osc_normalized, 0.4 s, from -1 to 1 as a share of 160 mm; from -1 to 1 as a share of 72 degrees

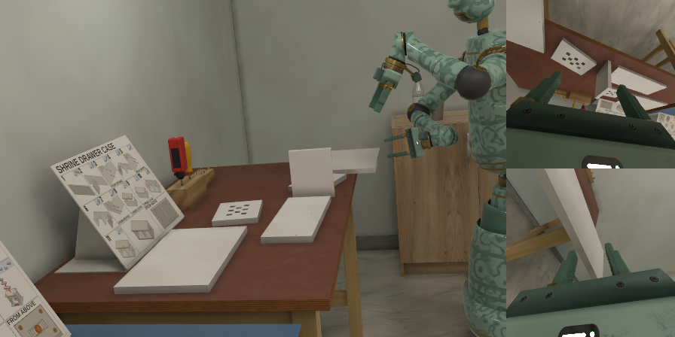R 447 -29 842, 99 -4 -15, 14 -14 98, 50. L 474 349 1053, 48 9 -87, -17 99 1, 100. Base. Camera 416 2278 1297, 23 -95 -21, -97 -22 -11

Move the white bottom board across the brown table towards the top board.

[0.040, 0.146, -0.182, -0.096, -0.098, 0.017, 0.09, 0.000, 0.000, 0.000, 0.000, 0.000, 0.000, -0.81, 0.000, 0.000, 0.000]
